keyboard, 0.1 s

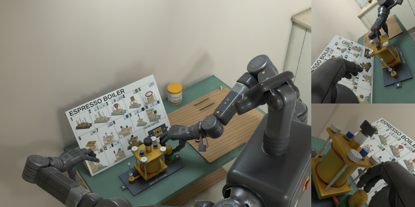R -11 1190 1059, -39 92 8, -90 -40 19, 34, tips 14 21 124, 24 71 126, 6 70 125, -10 42 56, -22 41 51. L -318 1072 857, 18 96 21, -61 28 -74, 96, tips 15 12 123, 21 -106 124, 4 -106 125, -13 -107 122, -28 -104 102. Base. Camera 1281, -4 66 75, 100 6 0

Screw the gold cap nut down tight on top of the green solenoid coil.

R> a1 s1 q9 x1 thumb 1 -1 0 middle 0 1 1 ring 1 -2 1 little 0 0 2
